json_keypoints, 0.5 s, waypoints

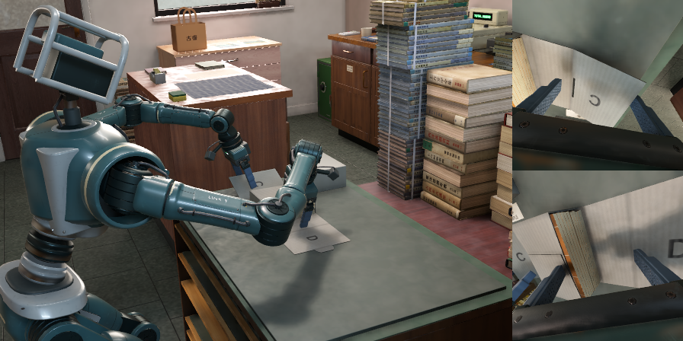R 556 -154 62, 11 43 -90, -22 -87 -44, 110. L 584 123 65, 28 -9 -95, 24 97 -2, 110. Base. Camera -401 -1331 726, 54 77 -34, 80 -59 -5
{"right": {"points": [541.8, -205.7, 169.8, 570.1, -98.0, 91.0, 541.2, -210.9, 33.5]}, "left": {"points": [549.9, 134.8, 179.1, 599.7, 186.4, 63.0, 567.9, 60.4, 66.1]}, "base": [0.0, 0.0, 0.000]}

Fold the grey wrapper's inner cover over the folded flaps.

{"right": {"points": [542.9, -203.1, 164.5, 570.3, -97.3, 82.7, 540.4, -211.6, 28.3]}, "left": {"points": [532.6, 67.6, 242.8, 584.3, 122.3, 128.9, 551.4, -3.5, 127.8]}}
